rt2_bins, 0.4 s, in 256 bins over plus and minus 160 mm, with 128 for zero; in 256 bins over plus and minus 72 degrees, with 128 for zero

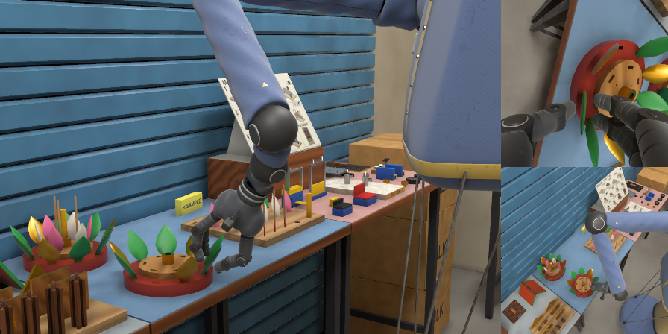R 575 38 46, 50 -25 -83, 82 -15 54, 23, tips 0 -23 176, 15 22 178, -15 22 178. Base. Camera 274 1370 503, 16 -97 -19, -99 -16 -1

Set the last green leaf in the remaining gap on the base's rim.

0 115 130 154 132 149 129 216 128 128 128 128 128 128 128 128 128 128 128 128
